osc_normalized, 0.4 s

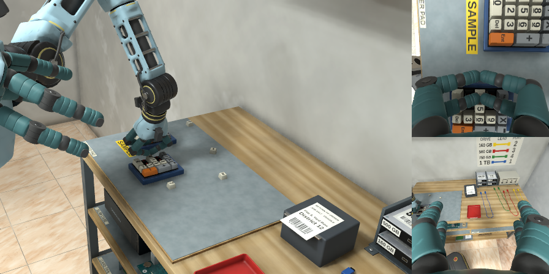R 431 -33 464, 48 74 -48, 84 -55 -1, 112, tips 19 -66 131, 19 66 131, -19 66 131, -19 -66 131. L 136 519 41, -29 15 -94, 47 88 0, 0, tips 19 6 109, 19 -7 109, -19 -7 107, -19 7 107. Base. Camera 805 -400 705, -41 78 -48, 87 49 5

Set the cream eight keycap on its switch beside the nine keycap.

[-0.004, -0.002, 0.001, 0.000, 0.000, 0.000, -1.00, 0.000, 0.000, 0.000, 0.000, 0.000, 0.000, 0.000, 0.000, 0.000, 0.000, 0.000, 0.000, -0.061, 0.445, 0.043, -0.030, -0.054, -0.022, 0.69, 0.000, 0.077, 0.004, 0.000, -0.081, 0.007, 0.000, -0.063, 0.005, 0.000, 0.069, 0.008, 0.000, 0.000, 0.000]
